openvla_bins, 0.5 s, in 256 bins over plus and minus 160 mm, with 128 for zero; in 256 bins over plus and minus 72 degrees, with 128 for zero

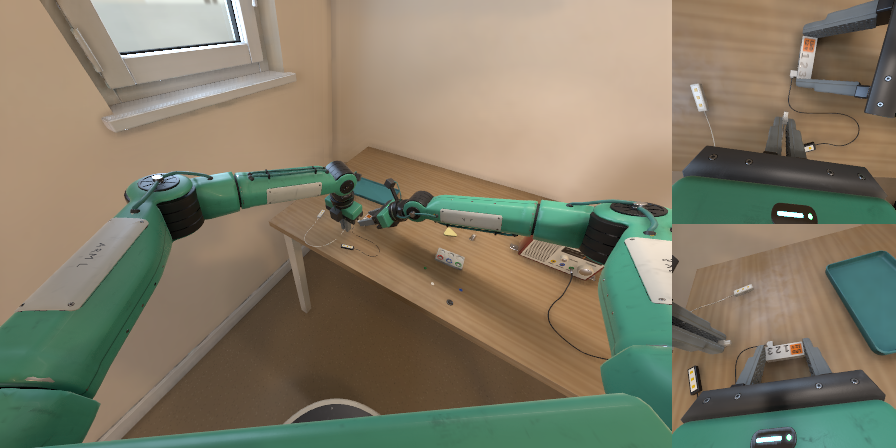R 112 -21 803, -60 14 79, 62 -54 57, 54. L 34 8 748, 12 61 78, 75 46 -48, 7. Camera 561, 0 -72 -69

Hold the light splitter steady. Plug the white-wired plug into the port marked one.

121 138 113 128 111 111 103 130 115 135 128 158 159 0
